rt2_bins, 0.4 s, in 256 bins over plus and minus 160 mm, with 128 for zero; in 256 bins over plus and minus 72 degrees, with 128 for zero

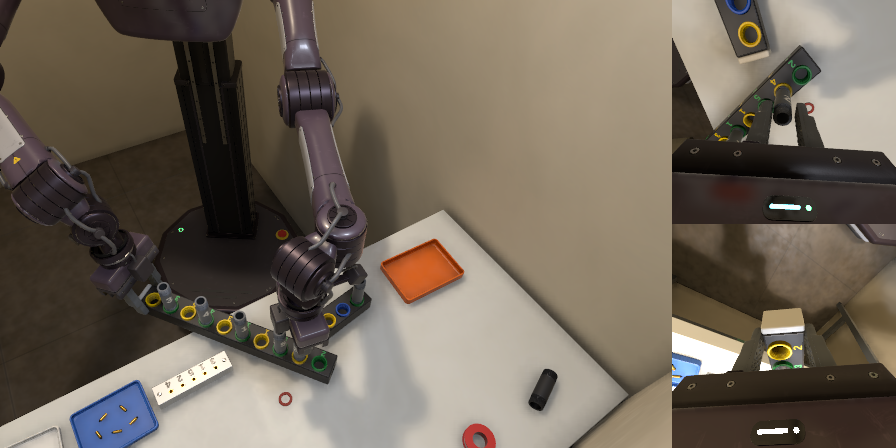R 550 -1 31, 8 23 -97, -94 34 0, 45. L 662 289 104, 0 -1 -100, 93 37 0, 26. Camera 1006 301 820, -64 5 -77, -1 100 7

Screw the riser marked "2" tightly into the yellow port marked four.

0 128 128 128 128 128 128 174 128 128 128 128 128 180 194
